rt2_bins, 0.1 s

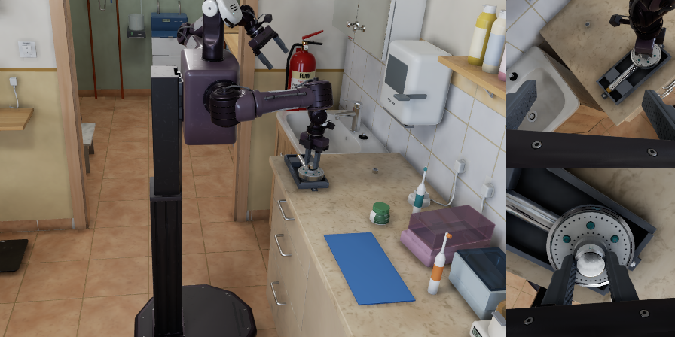R 459 72 79, 0 0 -100, 58 -82 0, 31. L 337 272 448, 64 -22 -73, -64 -68 -36, 110. Base. Camera -139 -1762 997, 17 88 -45, 98 -17 5

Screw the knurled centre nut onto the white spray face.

0 128 129 128 128 128 85 255 128 128 128 128 128 128 0 128 128 128
